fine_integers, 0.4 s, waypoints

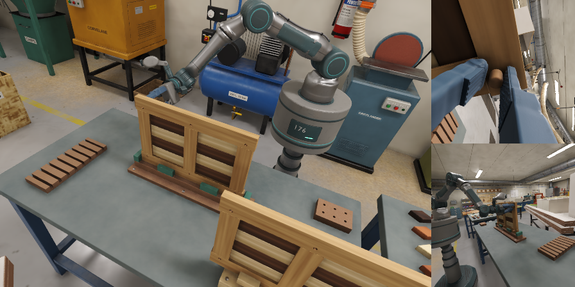R 611 -563 1078, 100 -5 3, -6 -50 86, 20. Base. Camera 1248 -82 1535, -74 -24 -63, -39 92 10
61121,-56317,107792,15660,8447,15721,2045,0,0,0

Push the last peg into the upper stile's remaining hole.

59293,-56309,107881,15674,8472,15703,2045,-22,48,-1
